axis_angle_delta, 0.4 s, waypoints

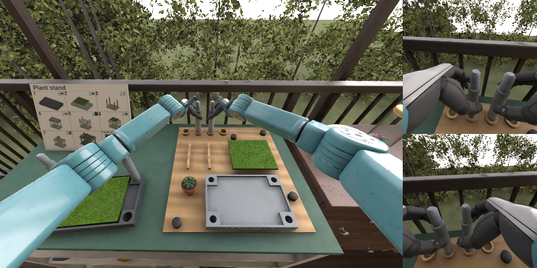R 720 -51 138, 28 61 -74, 91 -42 0, 50, tips 15 14 124, 23 79 125, 6 79 126. L 721 20 136, 28 -60 -75, -91 -43 0, 49, tips 15 -15 124, 24 -79 125, 6 -79 125. Base. Head 0 44. Camera 140 0 559, 72 0 -69, 0 -100 0

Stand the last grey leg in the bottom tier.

right position: 0.0 0.0 0.0; gripper: 3.6; thumb: 0.0 0.9 0.0; index: 0.0 -0.8 0.0; middle: 0.0 -0.9 0.0
left position: 0.0 0.0 0.0; gripper: 3.6; thumb: 0.0 -0.9 0.0; index: 0.0 0.8 0.0; middle: 0.0 0.8 0.0
base: 0.0 0.0 0.0
